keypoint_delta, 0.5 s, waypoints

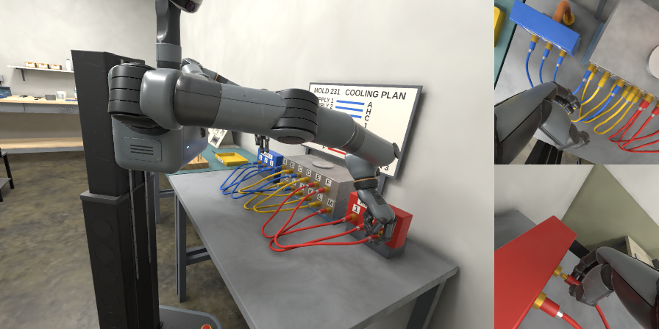R 388 375 599, -8 99 8, 44 10 -89, 9, tips 17 37 122, 25 63 124, 6 62 125, -14 43 56. L 101 226 1017, 7 49 -87, 3 -87 -49, 48, tips 17 -15 124, 26 -79 125, 6 -79 124, -13 -40 66. Base. Camera 1279, 2 30 95, 100 -8 0

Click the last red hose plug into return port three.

R508500503505502492497500509t504528487i499483494m500487494r500500500 L500500500500504502500496497t500500500i500500500r500500500 B500500500
